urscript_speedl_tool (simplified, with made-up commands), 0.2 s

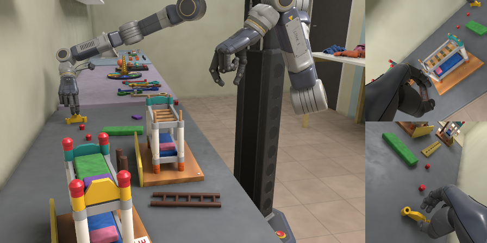R -454 372 1277, 0 100 -1, 31 0 -95, 22, tips 15 28 124, 24 66 125, 6 66 125, -10 40 66, -21 39 60. L 121 164 835, 0 100 0, 99 0 12, 25, tips 15 -27 124, 23 -67 126, 7 -67 125, -10 -40 66, -21 -39 59. Base. Camera 426, 0 32 95, 100 1 0

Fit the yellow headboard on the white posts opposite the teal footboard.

right: speedl(in_tool([0.003, 0.004, 0.061, 0.04, -0.01, 0.00]), a=5)
right: rq_move(195)
right: set_thumb([0.000, 0.000, 0.000])
right: set_index([0.000, 0.000, 0.000])
right: set_middle([0.000, 0.000, 0.000])
right: set_ring([0.000, 0.000, 0.000])
right: set_little([0.000, 0.000, 0.000])
left: speedl(in_tool([0.000, 0.000, 0.000, 0.00, 0.00, 0.00]), a=5)
left: rq_move(188)
left: set_thumb([0.000, 0.000, 0.000])
left: set_index([0.000, 0.000, 0.000])
left: set_middle([0.000, 0.000, 0.000])
left: set_ring([0.000, 0.000, 0.000])
left: set_little([0.000, 0.000, 0.000])
set_base([0.000, 0.000, 0.00])
